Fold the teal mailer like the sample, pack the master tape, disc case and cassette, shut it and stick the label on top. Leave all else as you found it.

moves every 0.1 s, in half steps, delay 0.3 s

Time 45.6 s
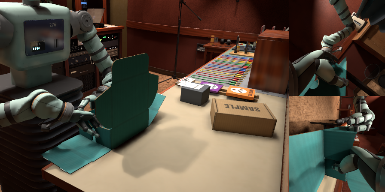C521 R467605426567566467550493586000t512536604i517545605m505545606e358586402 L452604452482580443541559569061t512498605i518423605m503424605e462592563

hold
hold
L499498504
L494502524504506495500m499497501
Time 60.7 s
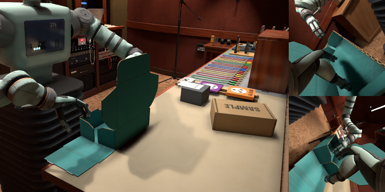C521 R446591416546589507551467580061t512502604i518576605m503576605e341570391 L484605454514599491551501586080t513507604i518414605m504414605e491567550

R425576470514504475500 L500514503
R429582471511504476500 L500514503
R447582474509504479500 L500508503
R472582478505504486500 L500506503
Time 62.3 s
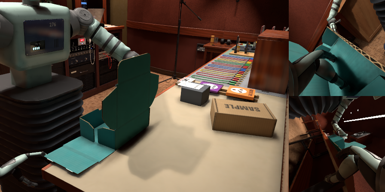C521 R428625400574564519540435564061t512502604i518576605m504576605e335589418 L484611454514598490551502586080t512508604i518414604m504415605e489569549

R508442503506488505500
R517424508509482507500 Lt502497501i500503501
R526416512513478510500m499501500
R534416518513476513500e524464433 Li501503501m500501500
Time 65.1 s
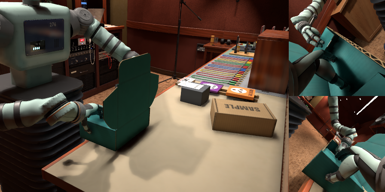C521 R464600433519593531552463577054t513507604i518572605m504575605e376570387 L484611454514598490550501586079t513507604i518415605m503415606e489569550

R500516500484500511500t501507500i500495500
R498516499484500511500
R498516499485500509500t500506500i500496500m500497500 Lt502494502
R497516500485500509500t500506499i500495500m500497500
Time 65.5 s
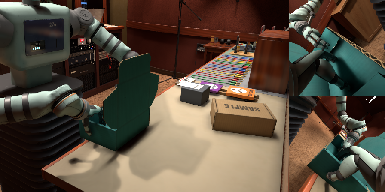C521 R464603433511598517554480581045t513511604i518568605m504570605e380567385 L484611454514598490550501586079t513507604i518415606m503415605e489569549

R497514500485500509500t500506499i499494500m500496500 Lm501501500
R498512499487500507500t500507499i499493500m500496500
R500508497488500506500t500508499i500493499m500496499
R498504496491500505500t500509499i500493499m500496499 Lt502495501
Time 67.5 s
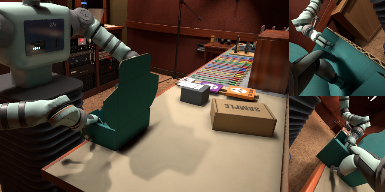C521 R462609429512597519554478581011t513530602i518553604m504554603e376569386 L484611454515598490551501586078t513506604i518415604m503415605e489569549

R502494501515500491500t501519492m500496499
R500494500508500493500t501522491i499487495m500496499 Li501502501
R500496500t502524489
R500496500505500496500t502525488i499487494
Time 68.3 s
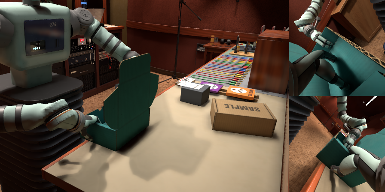C521 R462609429515596524554472579005t513530603i519547603m504549603e374571387 L484611454515598490551501586078t513506604i518415605m503415605e489569549

R504510501496498502500t500515494 Lt503496501
R503514502t499513495i499492497 Li502502501
R503518502t499512496
R503520502t501513495i499492497m500499500
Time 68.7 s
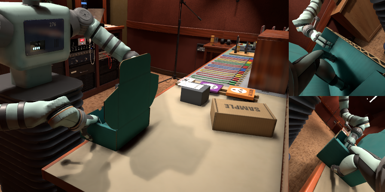C521 R463609428512597519554478581004t513532602i518548604m504550603e376569386 L484611454515598490551501586079t513506604i517415605m503415605e489569549

R503520502t502513495
R502522501i500493497
Rt501512496
Lt504496501
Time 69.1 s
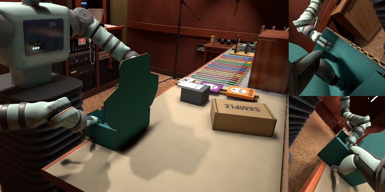C521 R463610428512597519553477582005t513532602i517548604m504550603e376570386 L484611454515598490550501586079t512506604i517415605m503415605e489569549

hold
Li503502501
R502518504t501507498i500496499m500499500
R502512504t500501500i500499500m500499500
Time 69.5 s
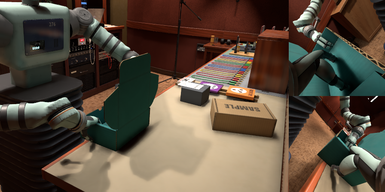C521 R463610428512597519553477582005t513532602i518548603m504550603e376570386 L484611454515598490550501586078t512506604i517415605m503415605e489569549

R502506501t500499500i500501500m500501500
R502502501t500499500i500502500m500502500 Lt504496501i502501500
R500498503t500499500i500502500m500503500
R500496503t500498500i500503500m500504500
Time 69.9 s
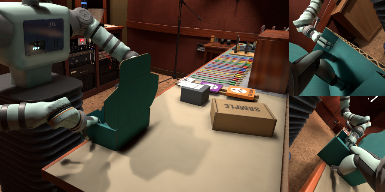C521 R463610428512597519553477582006t513531603i518549604m504550603e377570386 L484611454515598490550501586078t512506604i518415606m503415605e489569549

R500486503494498505500t500490501i500510501m500509501
R498466503479496514500t499484501i500515501m500511501
R496446502471496518500t499487501i500511501m500509501 Li501499499
R497428500476496514500m500505501 Li501499499
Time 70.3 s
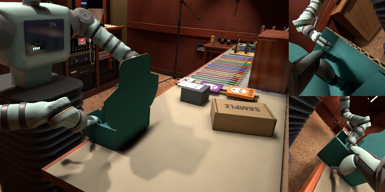C521 R463610428512597519553477582011t513528603i518551604m504553603e376569386 L484611454515598490550501586078t513507604i519416606m503415605e490569549

R494424495485498509500t500498500 Li501499499
R488434486 Li500499498
R487458480m500501500
R489492484 Li500499498
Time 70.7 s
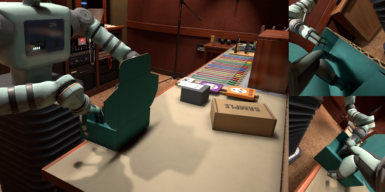C521 R462597428501600501552498585038t512514604i518565605m504564605e384555379 L484611454515598490551501586078t513507604i519416606m503415605e489569549

R493516489 Lt503496501
R498522496 L499508502500500500500m501500500
R498520499 Li500501501
R498520499 Li500500501
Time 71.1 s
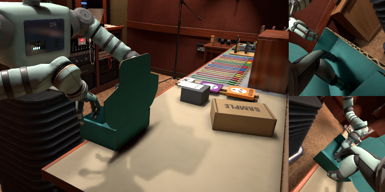C521 R459592424500600500552500585039t512514604i518565605m504565605e382552378 L484611454515598491551501586079t513506604i518414604m503415605e489569549

Ri500501501m500501502 Li501501501
Ri500502501m500501503 Li501501501
Lm500500501
R498506496t500494500i500509500m500508503
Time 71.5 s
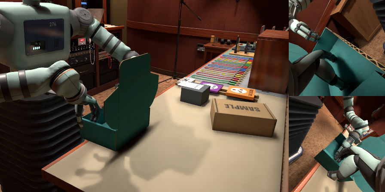C521 R460593424501600501552498585038t512514604i518564605m504565603e381553378 L484611454515598490551501586079t512506604i518414604m504415605e489569549

R498484496t500489500i500516500m500515503
R489462491497504500500i500515499m500517502 L499504492499504494500
R464442477496514495500i500505499m500508499 L501494473493510482500t504496501
R438438462496522489500i500499500m500500499 L503488460491514475500i500501501
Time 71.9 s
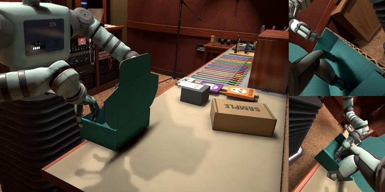C521 R459592424501600501552499585045t512511604i518569605m504568605e381552378 L484611454515598490551501586079t512506604i518415605m504415605e489569549

R419448450495528486500m500496499 L512486459492512478500t499499501
R415458447495530486500 L524488466495506486500t497503500m500500499
R424466454494528488500 L532494474498502493500i499500500e499496472
R443474466495522491500 L537498478e499498472
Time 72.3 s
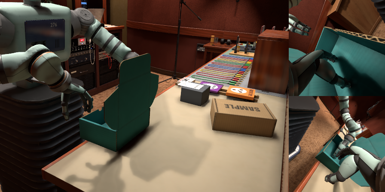C521 R451581417507600498562498578062t512503604i518578605m504579606e370544374 L486610447525595484557498582075t516503605i518415605m504415606e489569545

R463482479496514495500 L541498479
R480490490500508497500 L544498476
R491494495 L546498477500498500500
L543498477
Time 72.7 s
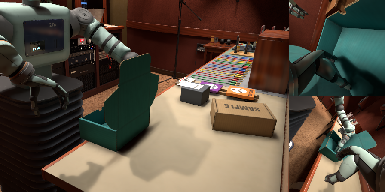C521 R435574407515599492576494565061t512503604i518577605m504576605e343524376 L494609440529594482559497581078t513506605i518415606m504415605e490567537

R499498502 L536498480
L527496485
L520496490
L514498495
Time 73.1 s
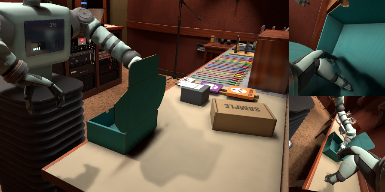C521 R434574406515599492577494564061t512503604i518577605m504576605e341521377 L504609435529594483558497581079t513506605i517415606m504415605e490565530

hold
hold
hold
hold
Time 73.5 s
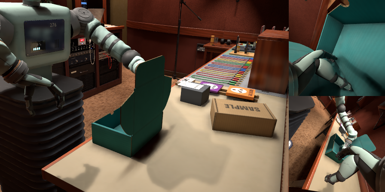C521 R434574406515599492577494564061t512503604i518577605m504576605e341521377 L507609433529594483558497581079t513506605i517415606m504415605e490563528

hold
R499496504 L499496504
R498496506 L498496506
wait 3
L487478507499496502500t499496500i500503500m500506501
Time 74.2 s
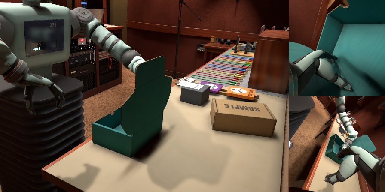C521 R434573407515599492577494564061t512503604i518577605m504576605e341521377 L507609433529594483558497581079t513506605i517415606m504415605e490564528

L475456516500494503500t499490500i500508500m500512501
L467434530505492506500t500489499i500510499m500512500
L463414542509490507500t500491499i500509499m500511499
L470404555518490506500t500490500i500510500m500512500
L483404568526490505500t500494500i500511500m500505500
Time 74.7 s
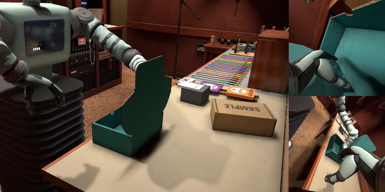C521 R434573406515599492577494564061t512503604i518577605m504576605e341521377 L503603435528595484555497583064t513499605i517421606m504423606e493561533

L500412578528492504500t500494500i500505500m500505500
L516428588529492502500t500496500i500504500
L535454598528494499500t500496500
L553476604527496498500t500497500i500504500
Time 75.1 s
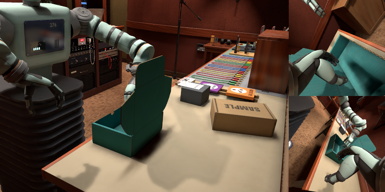C521 R434573407515599492577493564061t512503604i518577605m504576605e341521377 L498583448526597500549487586042t513489604i517434605m504434605e501546541

L562488606525496497500t500499500i500501500
L563492605526496495500t500495500i500503500m500502500
L558496608524494496500t500499500i500499500m500501500
L554502610520490497500
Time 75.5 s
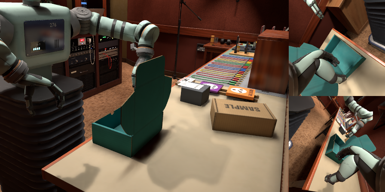C521 R434573407515599492577493564061t512503604i518577605m504576605e341521377 L507575470527594520545470584036t513485604i517437605m504436605e503535553

L550510612516488499500t500502500
L546514614513486500500
L544514613513486500500
L546514611513486500500
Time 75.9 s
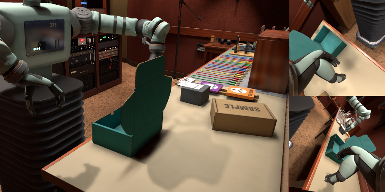C521 R434573407515599492577493564061t512503604i518577605m504576605e341521377 L519575494527589536539456581034t513484604i517437605m504437605e502530569

L546516611511486499500
L543516611511484499500
L543516611513484500500
L544516610513486500500
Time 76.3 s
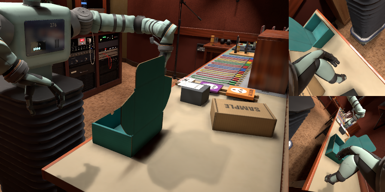C521 R434573407515599492577494564061t512503604i518577605m504576605e341521377 L529579519523586546531449580035t513485604i517436605m504437605e496527583

L544514610511486499500
L546514611512486497500
L546514611512486497500
L544516610511486499500
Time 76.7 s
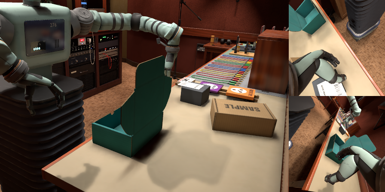C521 R434573407515599492577494564061t512503604i518577605m504576605e341521376 L539583544517582555521442579035t513485604i517436605m504437605e491525592

L544516610511486499500
L542514609511486499500
L538512598511488499500
L532510583511490499500
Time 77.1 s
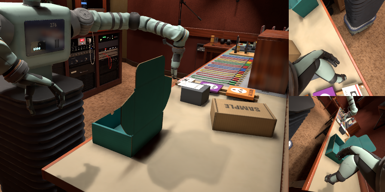C521 R434573407515599492577494564061t512503604i518577605m504576605e341521376 L549587569511577563512436576035t513485604i517436605m504437605e489526595

L523508558508492499500
L514504534
L505500514502498497500
L500496503
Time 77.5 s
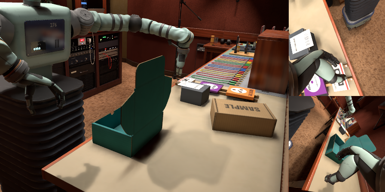C521 R435573407515599492577494564061t512503604i518577605m504576605e341521376 L557590590505572569506430572035t513485604i517436605m504437605e490529593

hold
hold
hold
hold
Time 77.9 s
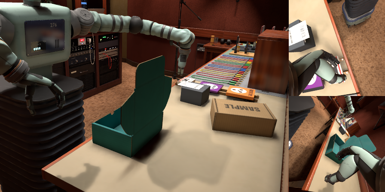C521 R435573407515599492577494564061t512503604i518577605m504576605e341521376 L559590593504571570504429571035t513485604i517436605m504437605e491530592

L497496498
hold
hold
hold
B501503496
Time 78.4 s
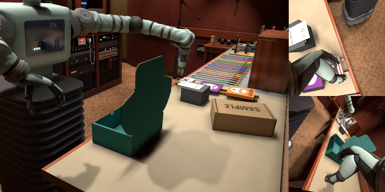C521 R435573407515599492577494564061t512503604i518577605m504576605e341521376 L559590592505571571504429571035t513485604i517436605m504437605e491530592

B504512486
B508525471
B512537456
B516546444
R507496508 B519553436
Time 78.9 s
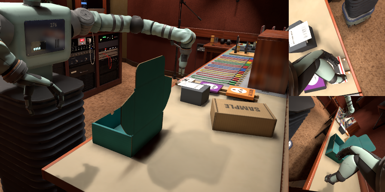C521 R433574407515599492578493562061t512503604i518577605m504576605e341521379 L561589590506571571505429570035t513485604i517436605m504437605e494530592

B521557432
B521557431
B520554434
B518548442
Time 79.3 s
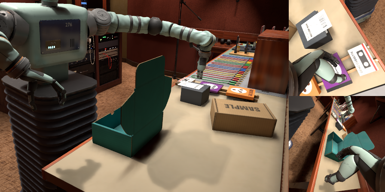C521 R434573415513599489588494547061t512503604i518577605m504576605e336522408 L593590571519571568518429569035t513485604i517436605m504437605e531530583

B514539452
L491492498 B510528465
B505516481
hold
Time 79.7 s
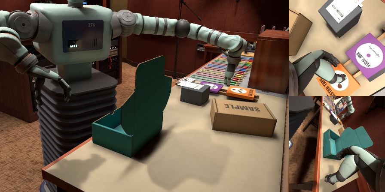C521 R435573422510599487596494529061t512503604i518577605m504576605e337521432 L622591545531571563531430564035t513485604i517436605m504437605e561530570

hold
hold
hold
hold
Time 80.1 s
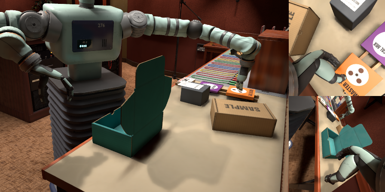C521 R435573424510599486597494524061t512503604i518577605m504576605e338521437 L627590537535571562534429562035t513485604i517436605m504437605e566529567

hold
hold
hold
hold
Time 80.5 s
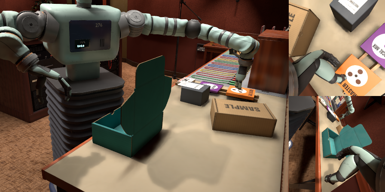C521 R435573424510599486597494524061t512503604i518577605m504576605e338521437 L627590537535571562534429562035t513485604i517436605m504437605e566530567

hold
L501520498504498498500
L505546496507496498500
L505558496507496498500
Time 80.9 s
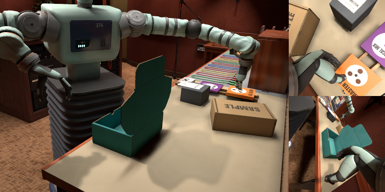C521 R435573424510599486597494524061t512503604i518577605m504576605e338521437 L627590537535571562534429562035t513485604i517436605m504437605e566530567

L503558500505498496500
L504548508502498497500
L505532516
L508516522
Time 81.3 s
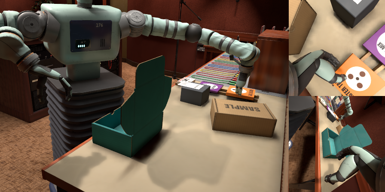C521 R435573424510599486597494524061t512503604i518577605m504576605e338521437 L628601537534568566532426560035t513485604i517436605m504437605e566537561

L510502526
L510498526m499498501
L510500523m499497501
L506500515
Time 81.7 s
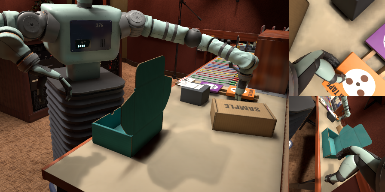C521 R435573424510599486597494524061t512503604i518577605m504576605e338521437 L630607540534567566530426560034t513485604i517436605m504439605e565540560

hold
Li501501500m500496501
hold
L499498504t500497500m500501500
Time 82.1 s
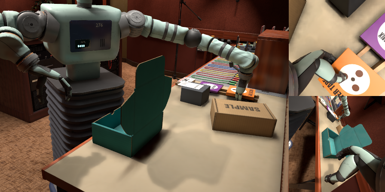C521 R435573424510599486597494524061t512503604i518577605m504576605e338521437 L632607543534567566531426560035t513485604i517436605m503439605e565540560

L501494506t500495500i499500500m500505500
L501488506t500495500i499500500
L500480503t500495500m500505500
L499474502503500500500t500496500m501500500
